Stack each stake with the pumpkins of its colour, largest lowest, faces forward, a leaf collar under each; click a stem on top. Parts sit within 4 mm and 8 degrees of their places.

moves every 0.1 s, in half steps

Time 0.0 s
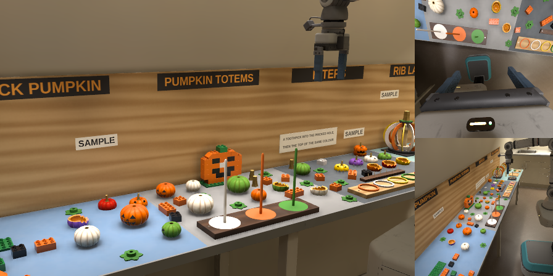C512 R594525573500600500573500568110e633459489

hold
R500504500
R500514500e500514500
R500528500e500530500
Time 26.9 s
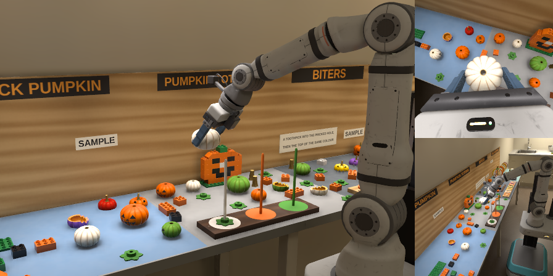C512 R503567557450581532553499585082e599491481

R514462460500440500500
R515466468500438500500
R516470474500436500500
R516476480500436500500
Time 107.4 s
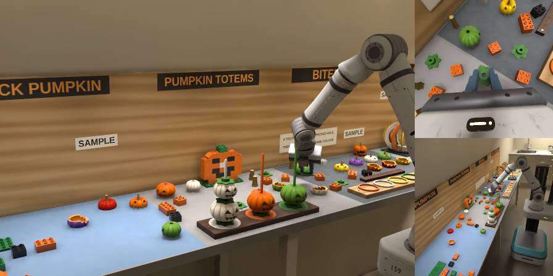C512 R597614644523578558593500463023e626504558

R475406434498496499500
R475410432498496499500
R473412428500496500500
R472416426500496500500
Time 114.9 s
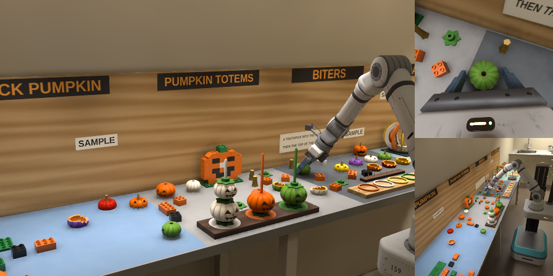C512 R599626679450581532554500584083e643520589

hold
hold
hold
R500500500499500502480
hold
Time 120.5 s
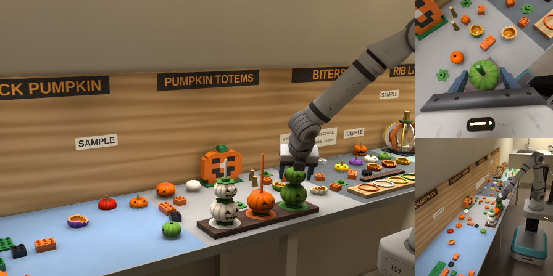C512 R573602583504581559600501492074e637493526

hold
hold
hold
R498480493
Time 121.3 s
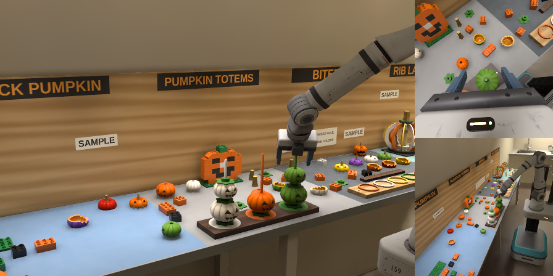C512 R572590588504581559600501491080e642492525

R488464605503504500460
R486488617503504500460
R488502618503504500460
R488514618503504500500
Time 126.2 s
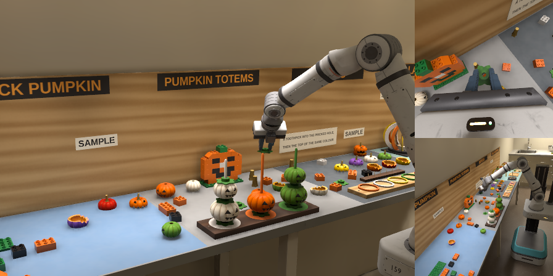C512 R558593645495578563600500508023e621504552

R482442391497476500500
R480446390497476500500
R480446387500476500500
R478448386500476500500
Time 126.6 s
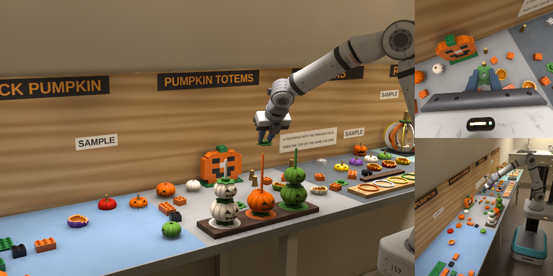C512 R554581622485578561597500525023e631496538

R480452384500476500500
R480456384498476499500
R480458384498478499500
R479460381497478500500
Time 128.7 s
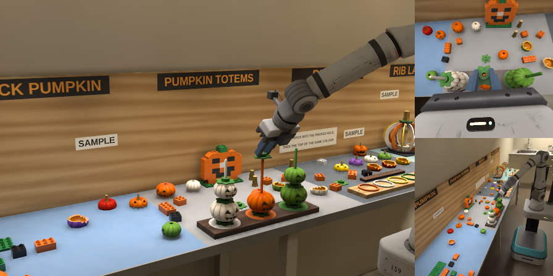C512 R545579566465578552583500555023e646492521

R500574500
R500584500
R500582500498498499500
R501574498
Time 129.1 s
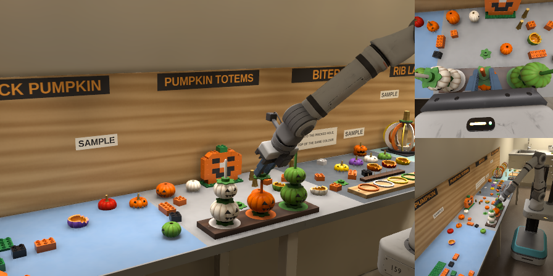C512 R544596566465578552583500556023e637493523

R501560498500500500500
R501540498
R500522500500500500512
R500510500
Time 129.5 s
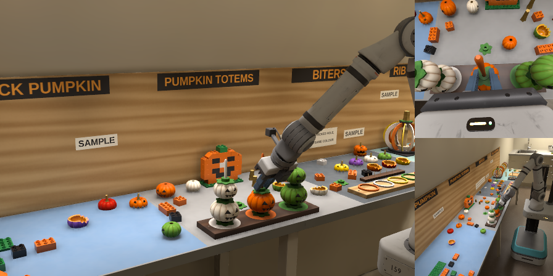C512 R544605566465578552583500556024e631495524

hold
hold
hold
hold
R505482497
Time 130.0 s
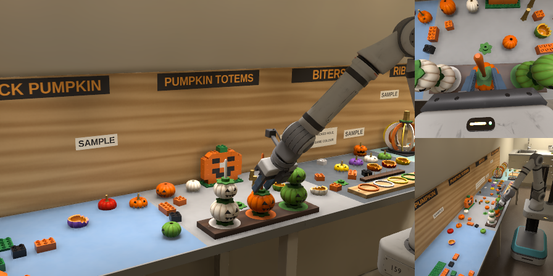C512 R544606566465578552583500556035e630495524

R508460493498498499500
R498438512495498496500
R480430535492496494500
R451438555492496494500
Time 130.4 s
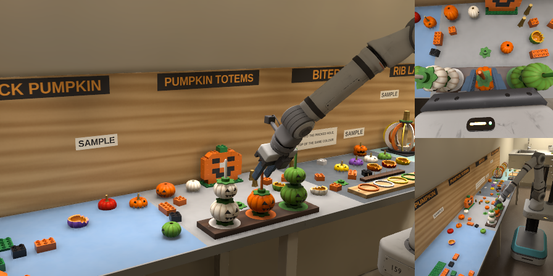C512 R544597567466580550582499557035e637493524

R429454566494496495500
R411476570
R405492568498498499540
R403502561502498501540
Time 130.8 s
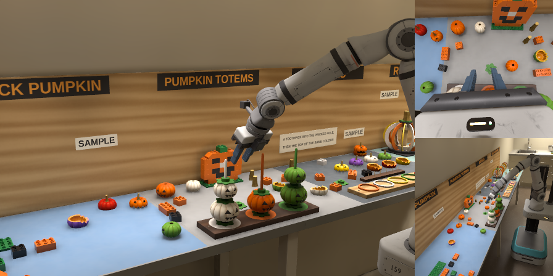C512 R527589582468583545581499559035e624497530

R400508558502500501540
R398514557503500502540
R398518557503500502540
R400522556503500502540
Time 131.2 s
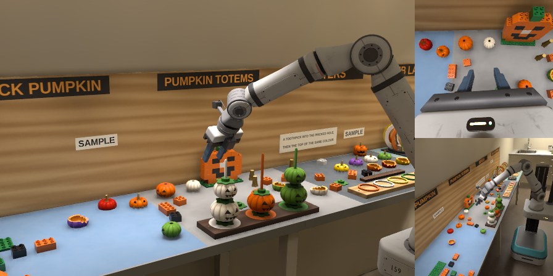C512 R506591594468583546581499559050e606507538

R399528553503500502533
R401534551503498502500
R403538551503498502500
R406546551
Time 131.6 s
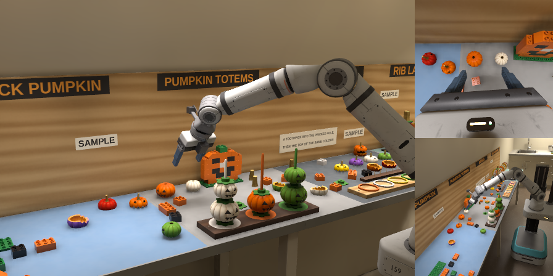C512 R485597605467582547581499559083e588524546

R413556546503500502500
R429560535
R449558523
R472546513
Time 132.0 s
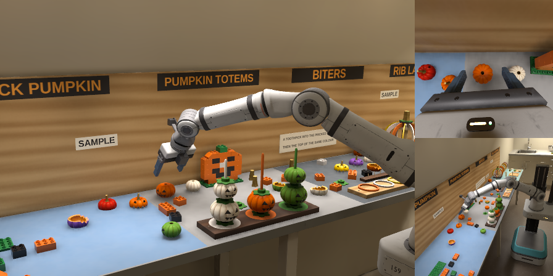C512 R470609613466581547581499559083e575544552

R488532506
R496514502
hold
hold
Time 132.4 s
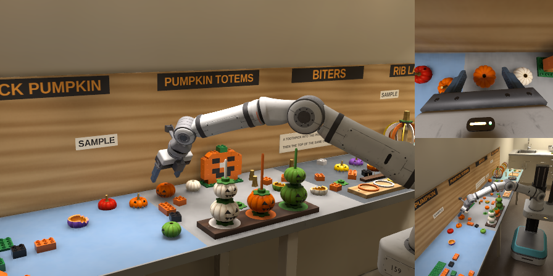C512 R469614614466581548581499559083e573547552

hold
R501514498
R501532498500498503500
R500546500
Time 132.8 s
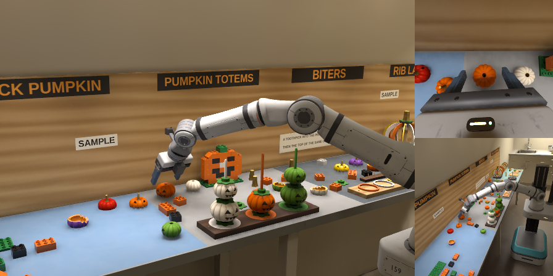C512 R469617614465581548580500560083e573548552

R500548500
R500542500
R500528500
R500512500
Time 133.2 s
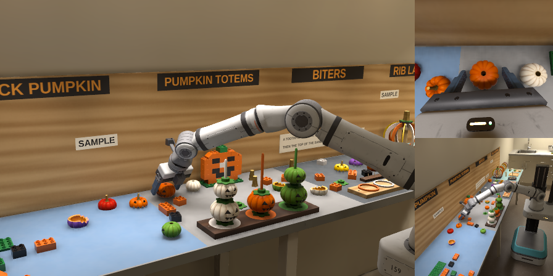C512 R469625614464580548580500560083e572551553

R500504500
hold
hold
R500500500500500500480
hold
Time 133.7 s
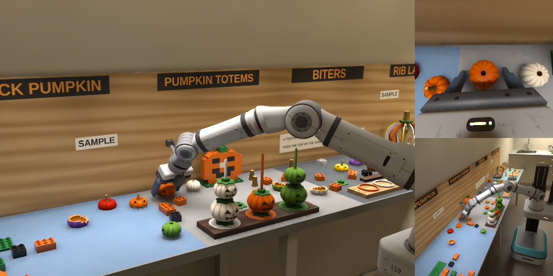C512 R469626614464580548580500560083e572551553

hold
hold
hold
hold
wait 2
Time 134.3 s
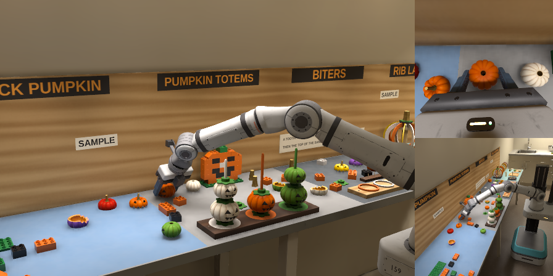C512 R469626614464580548580500560066e572551553

R504478498500498500505
R511454493500496500500
R526424483500488500500
R542408470500480500500
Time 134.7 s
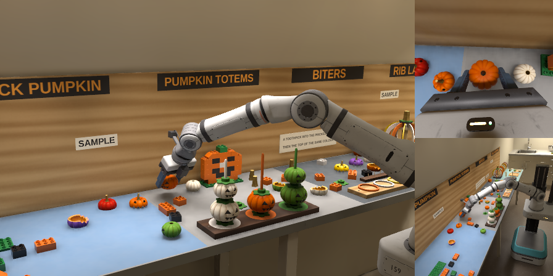C512 R472615611461580546576500565066e576543552

R557402461500474500500
R565406457498470499500
R570416454498468499500
R574420452500468500500
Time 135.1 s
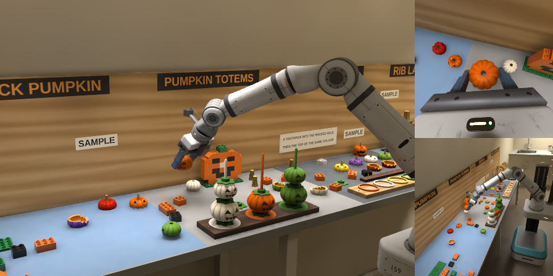C512 R484599603454580537563500578066e592521547

R577424449500466500500
R579428448498466499500
R582432445498466499500
R586436443500466500500
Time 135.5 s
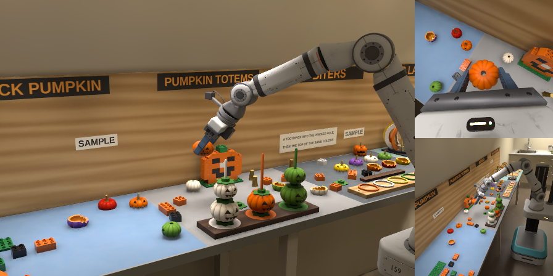C512 R500584592446580525542500591066e611505541

R589442443501464498500
R590446441500464497500
R591450440498466499500
R594452439498466499500
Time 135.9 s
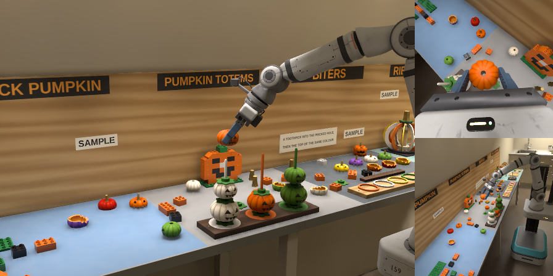C512 R519572580442580511518500598066e632495533

R597458439500466500500
R596470441500468500500
R584492446498474499500
R568514457498480499500
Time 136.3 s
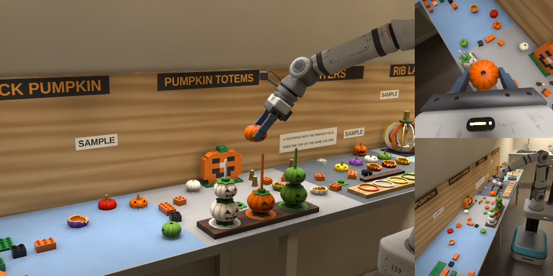C512 R540567566440580497495500600066e650491524

R540526476498488499500
R519526489
R504516498
R500506500
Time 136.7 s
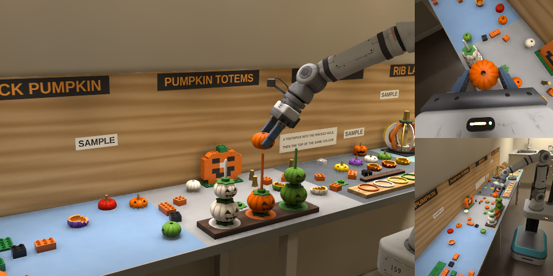C512 R544571564441580495491500600066e653491522

hold
hold
R500510500
R500518500
R498522499
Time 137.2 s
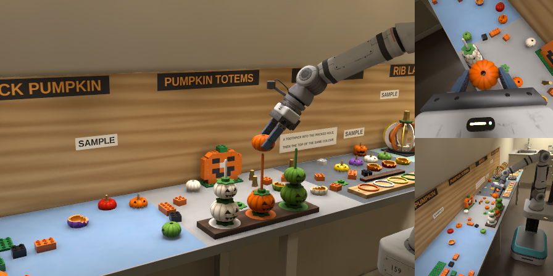C512 R544573564441581495491500600066e652491522

R498518499
R500520500
R502528501
R500548500
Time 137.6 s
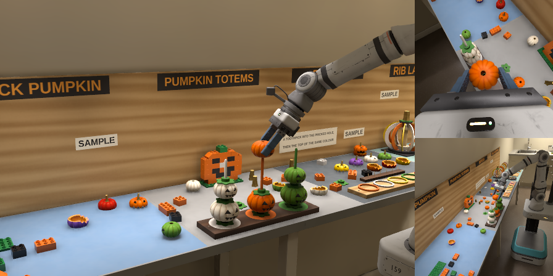C512 R544578564441580495491500600066e651491524

R500566500
R501578498
R500578500
R500568500
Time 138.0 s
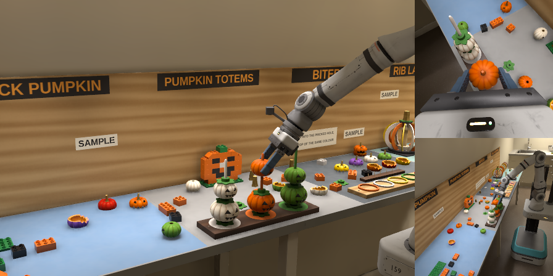C512 R544593564441580494491500600066e644492528

R502556501
R503536500
R500520500500500500514
R500508500
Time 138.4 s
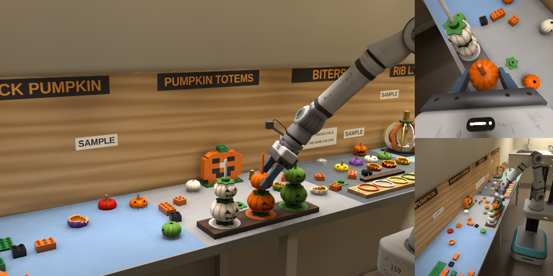C512 R544602564441580494491500600066e639493531

hold
hold
hold
hold
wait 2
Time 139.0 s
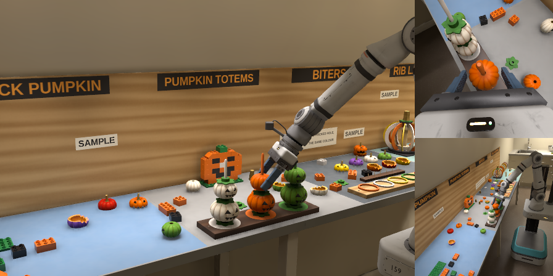C512 R544602564441580494491500600080e638494531

R512484502
R523466506501498498500
R533448523503492490500
R529444544503486480500
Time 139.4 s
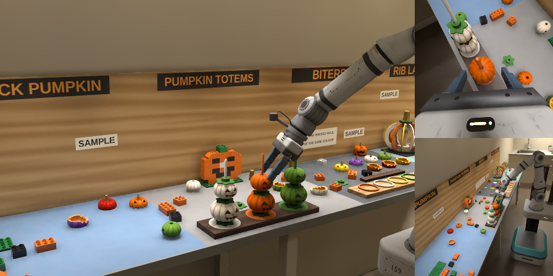C512 R549594567445583493487499599080e644492528

R510460571505480471500
R484484587505478468460
R455518589504482473460
R436542577505486481460
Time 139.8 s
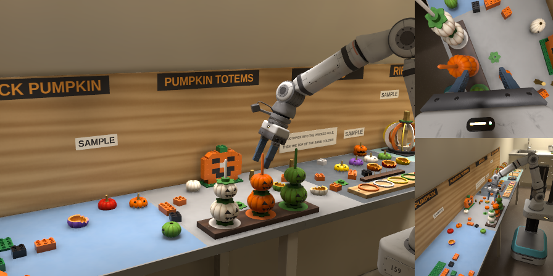C512 R544593584464593490474500596066e634496538

R427564550503492490467
R429578528
R443580511503500500500
R461570504
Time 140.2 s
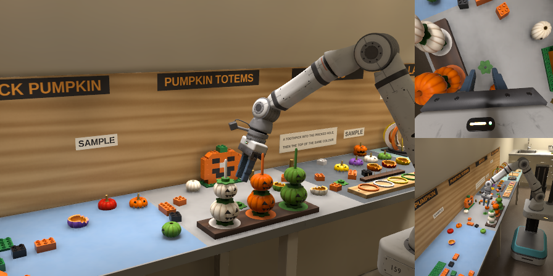C512 R532607590468594490471500596038e616505549

R478550498
R491532498
R498514499
hold
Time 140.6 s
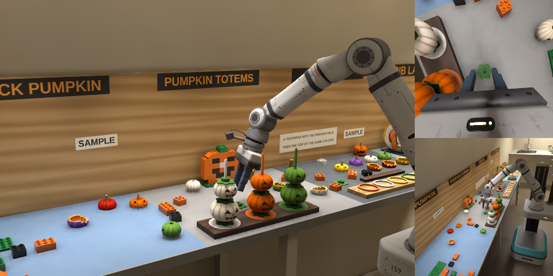C512 R529615590467594491471499596038e612508551

hold
hold
R500518500
R500536500498500499500
R500550500
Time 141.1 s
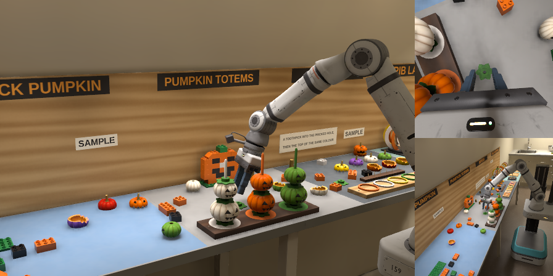C512 R529618590467594490471500596038e610509552

R502552501
R503546500
R500532500
R500516500
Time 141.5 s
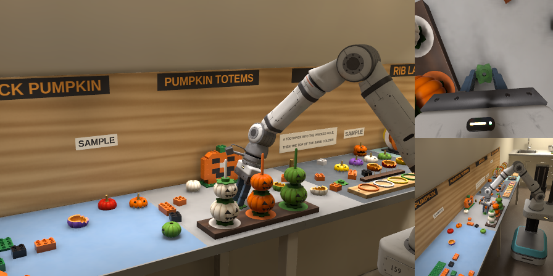C512 R529627590468594490471500596038e607512555

hold
hold
hold
R500500500500500500482
hold
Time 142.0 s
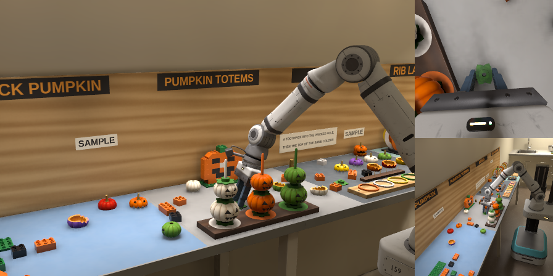C512 R529628590467594490471500596035e606513555

hold
hold
hold
hold
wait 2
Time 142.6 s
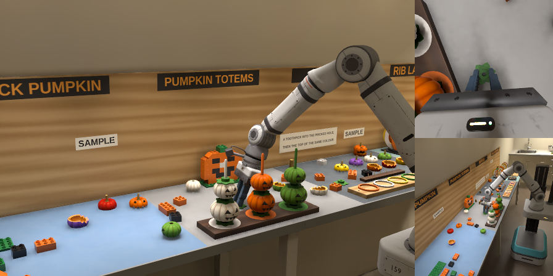C512 R529628590467594490471500596022e606513555

R501480498500500500496
R501456498
R501422496500502500500
R505402491500506500500
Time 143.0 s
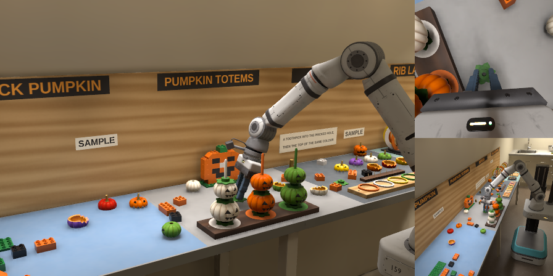C512 R529620590467594490472500596022e610509552

R510388485500510500500
R513388477500512500505
R516390470500516500500
R521394463500522500500
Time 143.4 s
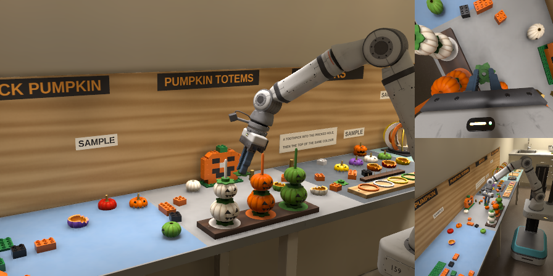C512 R532596585466594494481500598022e622501543

R526398457498526499500
R530404450498528499500
R532414444500528500500
R536426439500528500500
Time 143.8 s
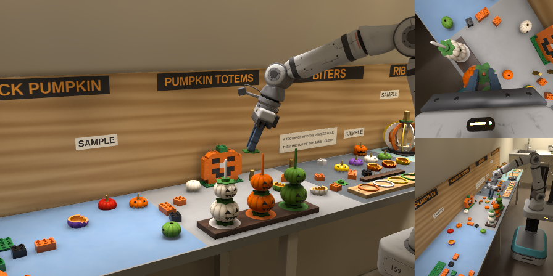C512 R538576575466594501501499600022e636494531

R533456442498522499500
R529486451498514499500
R518510468497508500500
R510518485
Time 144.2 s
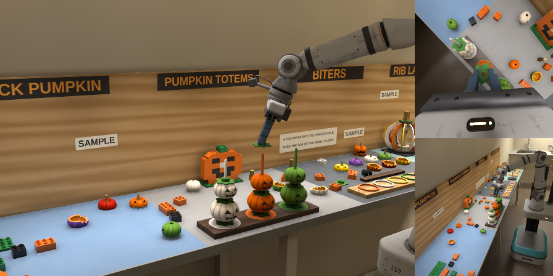C512 R544571565466594504513500599022e645492525

R504516495
hold
R500500500
hold
R499502502
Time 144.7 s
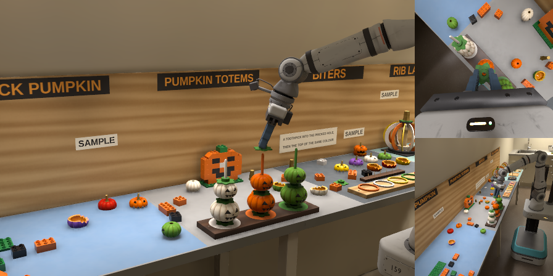C512 R545573564466594504513501599022e645492525

R499510502
R497520500503500500500
R498522499
R500522500
